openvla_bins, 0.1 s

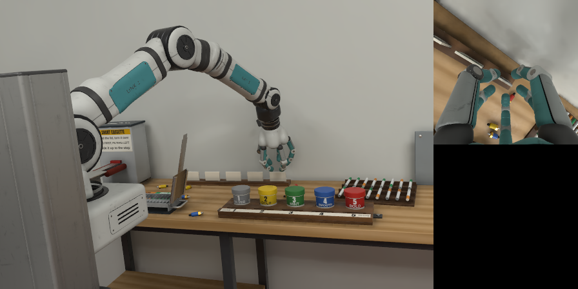R 206 64 1466, 21 83 52, 80 15 -58, 44, tips 0 -30 147, 28 -9 147, 18 24 146, -18 24 146, -28 -9 146. Base. Camera 427, -9 -98 -18

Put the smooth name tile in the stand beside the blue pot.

129 131 130 128 128 128 65 128 130 128 126 129 128 126 126 128 130 126 128 130 129 128 128 128 128
